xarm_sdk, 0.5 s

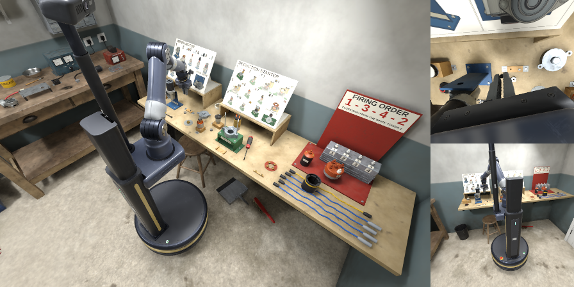R 531 266 965, 16 10 -98, 22 -97 -6, 8. Base. Camera -321 -719 1771, 53 44 -73, 63 -77 0
arm.set_servo_cartesian([531.1, 265.8, 965.4, -176.5, -10.0, 12.1])
arm.set_gripper_position(60)
base.move(0.0, 0.0, 0.0)

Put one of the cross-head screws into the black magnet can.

arm.set_servo_cartesian([542.5, 352.0, 1052.6, -174.5, -4.3, -29.4])
arm.set_gripper_position(0)
base.move(0.0, -0.1, 0.0)
